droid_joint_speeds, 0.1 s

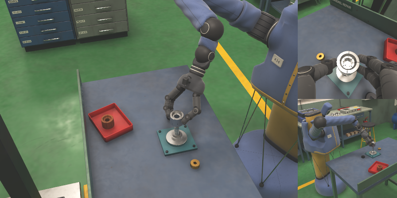R joints 127 32 -108 121 -64 -12 -107, 787 -31 1006, 63 18 -75, 27 -96 0, 46, tips 0 -35 176, 15 34 178, -15 34 178. Torso joints 466. Base. Camera 1359 667 1886, -40 -64 -66, -82 57 -5

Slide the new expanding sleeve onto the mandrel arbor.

[-0.10, 0.01, -0.04, 0.05, 0.03, -0.14, 0.01, 0.80, 0.000, 0.000, 0.000, 0.000, 0.000, 0.000, 0.000, 0.000, 0.000, 0.000, 0.000, 0.000, 0.00]
